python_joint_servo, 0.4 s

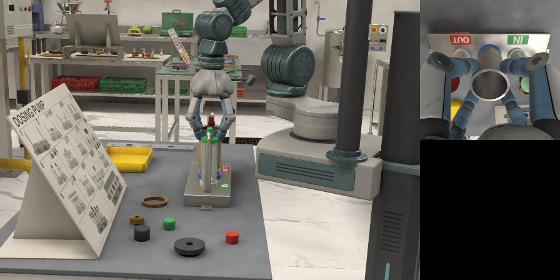R joints 33 -102 -3 133 0 49 -4, 292 160 149, 0 1 -100, 28 96 1, 50, tips 0 -34 157, 34 0 157, 0 34 157, -35 0 157. Torso joints 594. Base. Camera -407 1343 463, 49 -84 -24, -86 -51 3
arm.servo_j([0.576, -1.787, -0.044, 2.324, -0.004, 0.855, -0.074])
arm.gripper.move(0.050)
arm.move_thumb(0.000, -0.034, 0.157)
arm.move_index(0.034, 0.000, 0.157)
arm.move_middle(0.000, 0.034, 0.157)
arm.move_ring(-0.035, 0.000, 0.157)
torso.move(0.594)
base.move(0.000, 0.000, 0.000)

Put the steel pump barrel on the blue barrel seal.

arm.servo_j([0.576, -1.788, -0.032, 2.338, -0.004, 0.830, -0.073])
arm.gripper.move(0.035)
arm.move_thumb(0.000, -0.014, 0.149)
arm.move_index(0.005, 0.000, 0.143)
arm.move_middle(-0.001, 0.004, 0.143)
arm.move_ring(-0.005, 0.000, 0.143)
